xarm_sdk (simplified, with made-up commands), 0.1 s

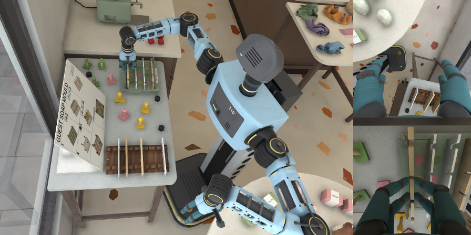R 334 -552 937, -3 -4 -100, -95 31 1, 2, tips 19 -10 130, 19 9 131, -19 9 131, -19 -9 131. L 345 296 1050, 0 0 -100, 100 -5 0, 112, tips 19 66 131, 19 -66 131, -19 -66 131, -19 66 131. Base. Camera 691 454 2031, -35 -46 -81, -90 41 16
right.set_servo_cartesian([333.8, -552.1, 936.8, 179.2, -2.9, -108.0])
right.set_gripper_position(18)
right.move_thumb(18.7, -9.6, 130.3)
right.move_index(18.6, 9.0, 130.9)
right.move_middle(-18.6, 9.4, 130.5)
right.move_ring(-18.6, -9.2, 130.8)
left.set_servo_cartesian([344.9, 295.8, 1049.8, 179.9, -0.1, 86.9])
left.set_gripper_position(850)
left.move_thumb(18.6, 66.1, 131.0)
left.move_index(18.6, -66.1, 131.0)
left.move_middle(-18.6, -66.1, 131.0)
left.move_ring(-18.6, 66.2, 131.0)
base.move(0.0, 0.0, 0.0)

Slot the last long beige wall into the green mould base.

right.set_servo_cartesian([333.8, -552.4, 935.0, 179.2, -2.9, -108.2])
right.set_gripper_position(0)
right.move_thumb(18.7, 1.8, 125.0)
right.move_index(18.6, -10.2, 120.8)
right.move_middle(-18.6, -7.4, 121.8)
right.move_ring(-18.6, 9.4, 121.5)
left.set_servo_cartesian([345.1, 295.8, 1049.8, 179.8, 0.0, 86.9])
base.move(-0.1, 0.0, 0.0)
